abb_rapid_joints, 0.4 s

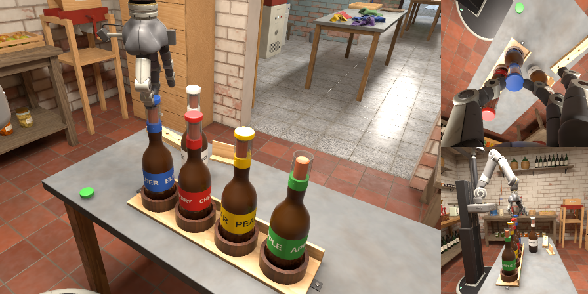R joints -29 22 -54 129 16 48 -94, 440 -132 330, 1 1 -100, 81 58 2, 32, tips 0 -29 175, 30 95 176, 0 26 177, -30 100 174. Torso joints 876. Camera -15 -685 612, 68 51 -52, 61 -79 3
MoveAbsJ [-29.0,21.8,-54.2,129.0,16.2,47.5,-93.6], vmax, fine, tool0;
g_MoveTo 31.9;
Set_thumb [0.0,-28.7,174.6];
Set_index [30.3,94.7,176.0];
Set_middle [0.0,26.5,176.9];
Set_ring [-30.3,100.1,174.5];
Set_torso [875.7];

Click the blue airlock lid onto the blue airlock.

MoveAbsJ [-26.0,24.3,-51.1,129.2,20.3,45.2,-95.6], vmax, fine, tool0;
g_MoveTo 17.4;
Set_thumb [0.0,3.5,160.8];
Set_index [30.3,94.8,175.9];
Set_middle [0.0,-19.1,153.2];
Set_ring [-30.3,99.5,175.1];
